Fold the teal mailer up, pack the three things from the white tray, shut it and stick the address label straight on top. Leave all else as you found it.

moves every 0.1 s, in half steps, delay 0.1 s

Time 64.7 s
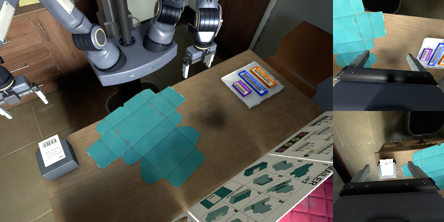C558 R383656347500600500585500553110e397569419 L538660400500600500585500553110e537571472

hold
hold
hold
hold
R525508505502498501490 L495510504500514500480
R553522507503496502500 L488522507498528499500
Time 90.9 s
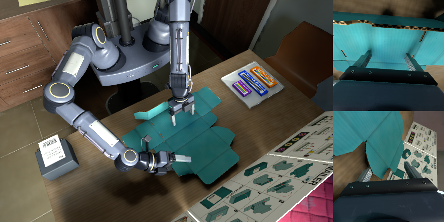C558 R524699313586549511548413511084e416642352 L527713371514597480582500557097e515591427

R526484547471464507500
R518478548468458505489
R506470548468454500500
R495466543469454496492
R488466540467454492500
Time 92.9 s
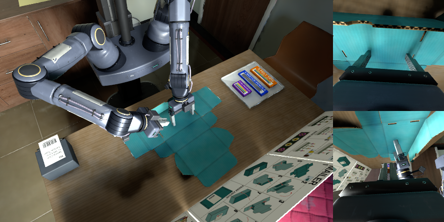C558 R507679348564567538444506583000e399629356 L527713371514597480582500557100e515591427

R505500496
R502498497
R501500498
R502502501
hold
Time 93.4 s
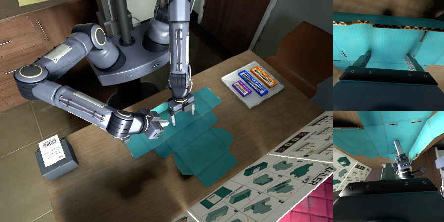C558 R507680347564567539444505583000e400630356 L527713371514597480582500557100e515591427

hold
hold
R500500486511508505540
R500502468524518511540
R499504451536526515540
R497506440543530519540
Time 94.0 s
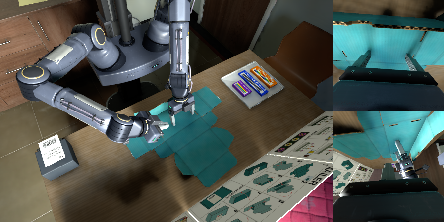C558 R507680342564565541452492587006e403632355 L527713371514597480582500557100e515591427

R498508436546532521540
R499508437547536520540
R503510442548538518540
R508514452545540516534
R514518461542544514500
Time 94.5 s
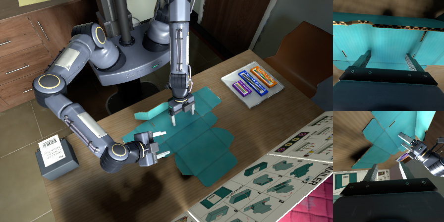C558 R507683324568556547487446583078e413639352 L527713371514597480582500557100e515591427

R518520466538546511500
R521522466538550511500e494524498
R521522469538550509500
R520520470538548509500
R519522469538548511500
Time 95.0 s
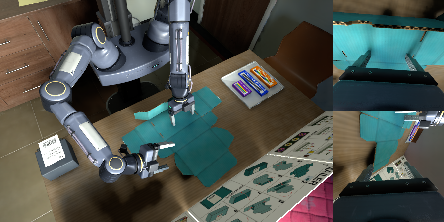C558 R511689315582548533526419553090e412644352 L527713371514597480582500557100e515591427

R521522469538548511500 L499522504
R526524472537546510500 L499524504
R546538490529536507500
R565548510518524505500
R565532522509512501500
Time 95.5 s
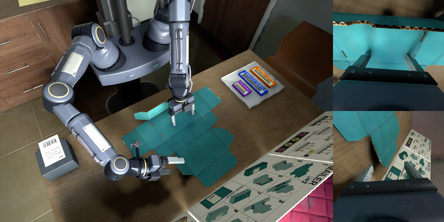C558 R520698308587547515546412510090e417646351 L527713371514597480582500557100e515591427

R549510524
R529500517
R519500511
R509500504
hold
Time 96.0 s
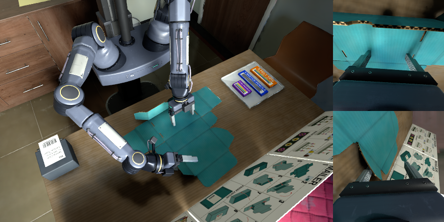C558 R530701312587547513546412507091e422647351 L527713371514597480582500557100e515591427

hold
hold
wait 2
R503498502
hold
hold
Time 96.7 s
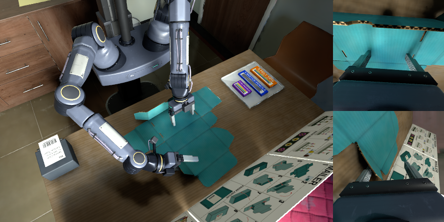C558 R531701312587547513546412507091e422647351 L527713371514597480582500557100e515591427

hold
R500486507493494503497
R498474513485484504500
R497466519478476507495
R493464524474470506500
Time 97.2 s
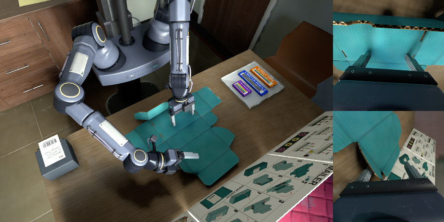C558 R530696315584551517548415521086e423642351 L527713371514597480582500557100e515591427

R488464528472466503496
R484466530474464499494
R483468529475464498500
R481470531475464495496
R480472530476466493500
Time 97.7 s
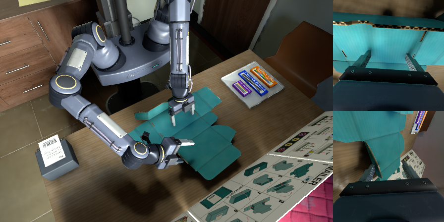C558 R526687322577557530535425556077e422635352 L527713371514597480582500557100e515591427

R475476529476466493497
R474480528474466492500e480494501
R475482526474466492497e482494502
R474482528474466492500e482492502
R471482529475466490497
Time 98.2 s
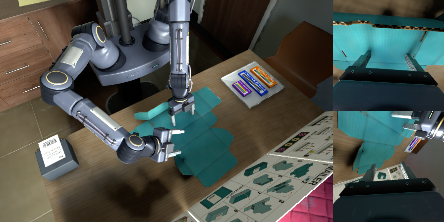C558 R519682330569561539507441580071e416632353 L527713371514597480582500557100e515591427

R469486525473466489500
R469488528475468488496
R467490528475468488500
R468490526473468486496
R468492526474468485500
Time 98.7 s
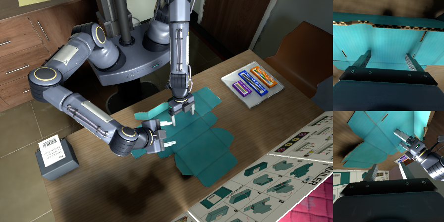C558 R510679337564564543475464590060e408630354 L527713371514597480582500557100e515591427

R468496526474468485495
R467498528471468485500
R469502528471470485500
R474502524477478487500
R482502517482484490474
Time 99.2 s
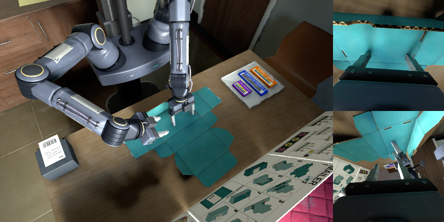C558 R502679344561567544447492585055e399629357 L527713371514597480582500557100e515591427

R494502513483486489500
R502504508483490489469
R509502497490496493500
R515500486497498498486
R517500482
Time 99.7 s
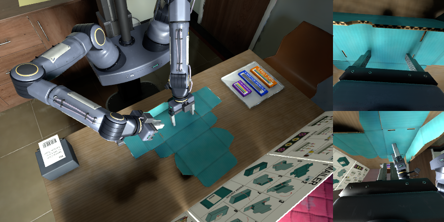C558 R502679344562567541441506580000e398630357 L527713371514597480582500557100e515591427

R513500487
R510500490
R507500493
R504498498
hold
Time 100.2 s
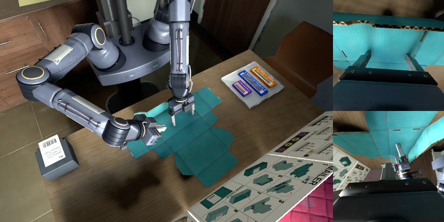C558 R504679341562567541441505580000e401631356 L527713371514597480582500557100e515591427

hold
hold
R501500488510510507522
R498500474520520513500e512506496
R497500464528528519500
R496500456538534523500
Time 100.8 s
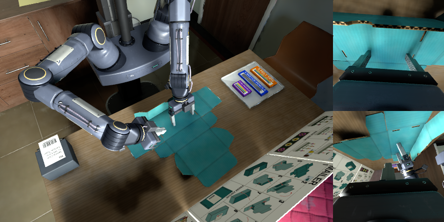C558 R504679336562567542452489587000e403632355 L527713371514597480582500557100e515591427

R495500451541538525500
R495502451540540527500
R498506453538540526500
R503510456536542522500
R508520460534548518500
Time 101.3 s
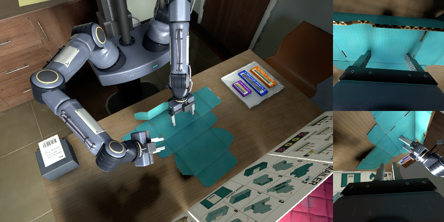C558 R503681322563564543494449586022e412633353 L527713371514597480582500557100e515591427

R515530464529552515500
R519538469525554512500
R522538471525554510500
R523540470525556510500
R526542472524554511500e501508498
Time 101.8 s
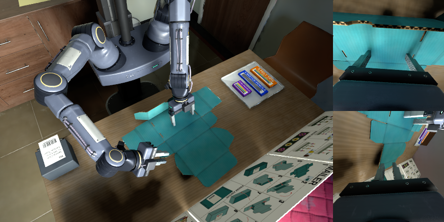C558 R507691313574562525538430560022e411635353 L527713371514597480582500557100e515591427

R540550481518544510500
R552556491513532506500
R549548499508518503500
R537532506
R530524509
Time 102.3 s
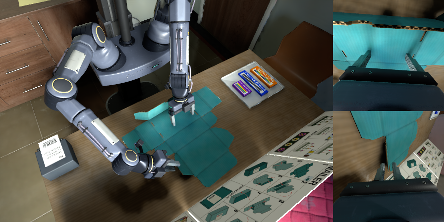C558 R519703310576564513555427540022e419640352 L527713371514597480582500557100e515591427

R529522507
R524520504
R518514505500500500478
R509506504
hold
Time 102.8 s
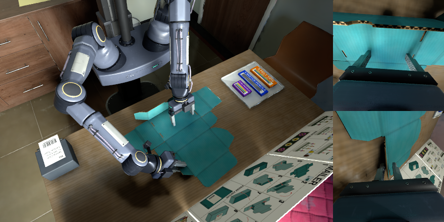C558 R524708311576564513555427540022e424644351 L527713371514597480582500557100e515591427

hold
R500500500
hold
hold
hold
R502488504492500494500
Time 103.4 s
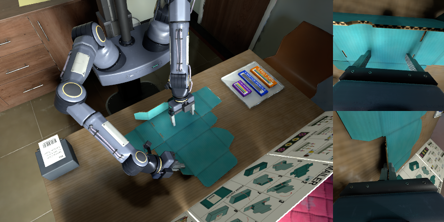C558 R524708311576564513555427540002e424644351 L527713371514597480582500557100e515591427

R500476507486498488500
R495464511485492483500
R493456514485484480500
R489454519486476481500
R487458520491470484500
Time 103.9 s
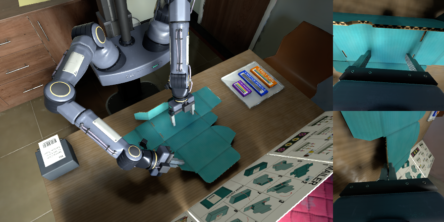C558 R522699314583554511540427555003e414644352 L527713371514597480582500557100e515591427

R485462522493464486500
R484466520493464486500
R484470520492464487500
R484472520491464489500
R484476520487466491500
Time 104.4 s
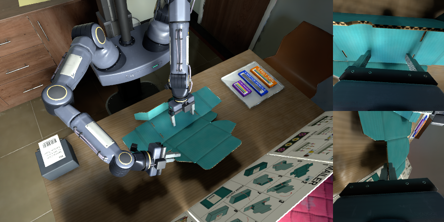C558 R518691319583545532511429570003e413648352 L527713371514597480582500557100e515591427

R481474521487466491500
R481474521486466493500
R482478519484468492500
R487480515487472494500
R489484512491478496500
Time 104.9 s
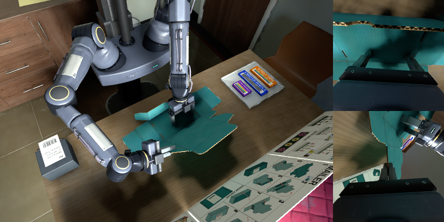C558 R514687324576544548485440578003e416648351 L527713371514597480582500558100e515591427

R494488508494488498500
R498492503
hold
hold
R495492504494492501500
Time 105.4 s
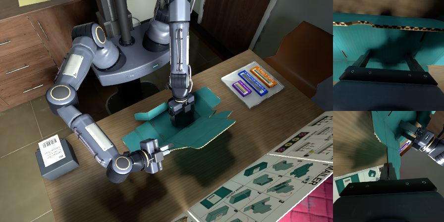C558 R513686324574544550481442579002e416648351 L527713371514597479582500558100e515591427

R490490510488486499500
R487488515481480497500
R482488519476474496500e500494500
R483488522475472495500e500492500
R482488524475472495500e497484501
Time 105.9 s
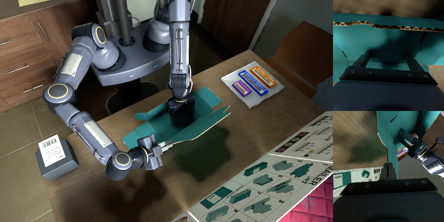C558 R509684328567551554465458584003e415646351 L527713371514597479582500558100e515591427

R482488524473476496500e489474502
R482490524472478495500
R480492525469478496500
R479492527469478496500
R482492527469480496500
